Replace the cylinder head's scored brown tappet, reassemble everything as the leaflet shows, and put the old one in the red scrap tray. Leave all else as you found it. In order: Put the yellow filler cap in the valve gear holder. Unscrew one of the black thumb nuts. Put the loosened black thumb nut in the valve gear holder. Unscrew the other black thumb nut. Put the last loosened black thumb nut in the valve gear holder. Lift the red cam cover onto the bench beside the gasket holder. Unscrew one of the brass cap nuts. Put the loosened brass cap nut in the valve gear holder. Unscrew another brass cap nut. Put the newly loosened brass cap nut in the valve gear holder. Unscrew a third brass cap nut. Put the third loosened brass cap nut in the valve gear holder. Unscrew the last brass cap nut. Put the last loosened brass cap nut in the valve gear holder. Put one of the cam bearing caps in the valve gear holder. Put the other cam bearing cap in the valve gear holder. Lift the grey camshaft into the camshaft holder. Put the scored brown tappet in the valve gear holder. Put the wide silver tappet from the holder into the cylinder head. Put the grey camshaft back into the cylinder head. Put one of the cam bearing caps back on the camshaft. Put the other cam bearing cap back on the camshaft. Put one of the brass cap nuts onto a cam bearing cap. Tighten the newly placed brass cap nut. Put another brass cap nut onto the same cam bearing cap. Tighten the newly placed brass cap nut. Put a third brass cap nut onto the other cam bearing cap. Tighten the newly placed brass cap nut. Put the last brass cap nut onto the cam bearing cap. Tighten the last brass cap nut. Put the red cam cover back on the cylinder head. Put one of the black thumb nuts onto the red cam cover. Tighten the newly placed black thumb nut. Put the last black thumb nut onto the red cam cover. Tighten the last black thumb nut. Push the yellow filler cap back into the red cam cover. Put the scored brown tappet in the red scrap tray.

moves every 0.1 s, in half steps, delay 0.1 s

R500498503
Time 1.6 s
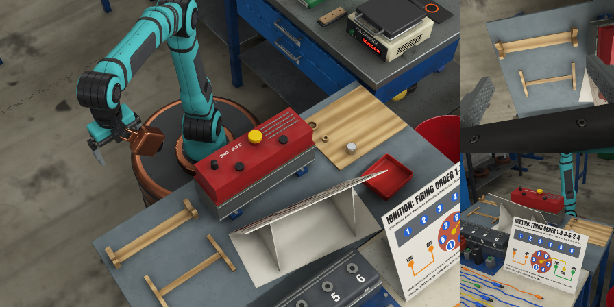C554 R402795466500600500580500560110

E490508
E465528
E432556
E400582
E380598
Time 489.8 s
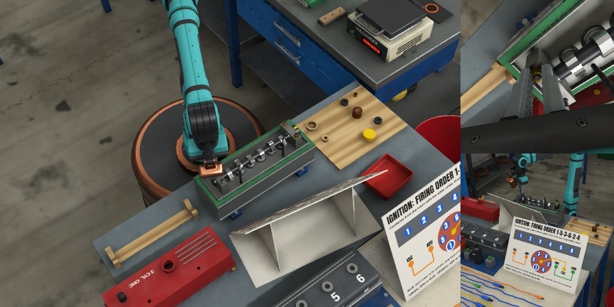C554 R456848485500600500600500503012

R498498500500628500500
R498498501500628500500
R498498501500628500500
R498498501500626500500
R499498502500626500500
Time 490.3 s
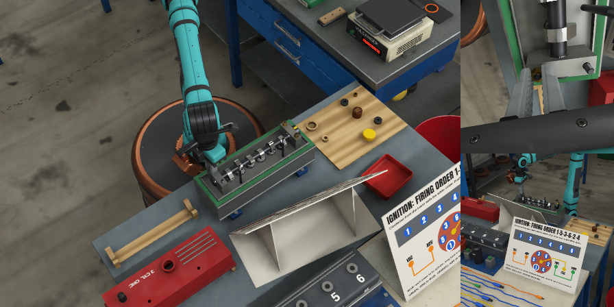C554 R456848485501600500556500417012

R499498502500626500500
R498498501500626500500
R498498502502628500500
R498498502502628500500
R499498503500620500500
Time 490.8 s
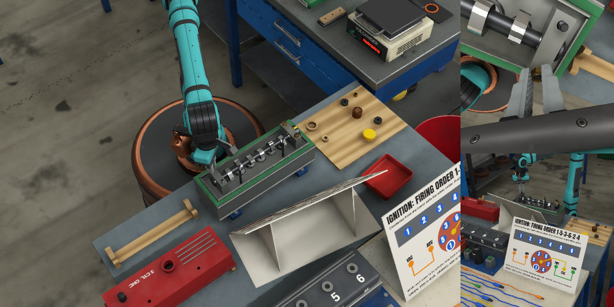C554 R456848485500600500460500409012

R498498501500582500500
hold
R499498501500510500500
hold
hold
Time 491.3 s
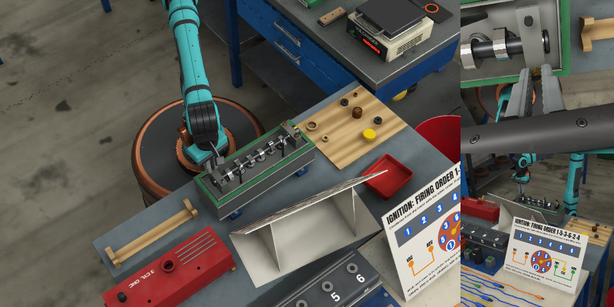C554 R456848485500600500423500437012

R499498502500500500515
R499498502500500500511
hold
hold
R500498503500492500500
R500498503500454500500
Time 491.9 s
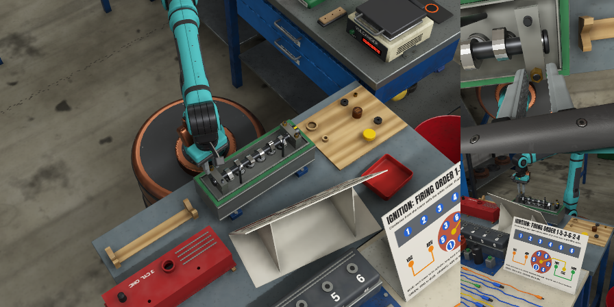C554 R456848484500600500423500437023

R500498503500412500500
R499498501500384500500
R498498501500376500500
R499498503500374500500
R499498504498372500500
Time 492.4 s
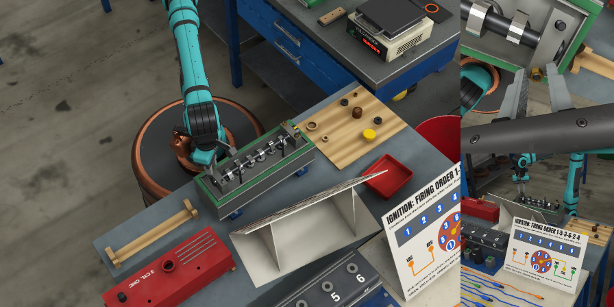C554 R456848484500600500476500403023

R500498504498372500500
R500498502498374500500
R499498502500374500500
R499498502500374500500
R500498503500372500500
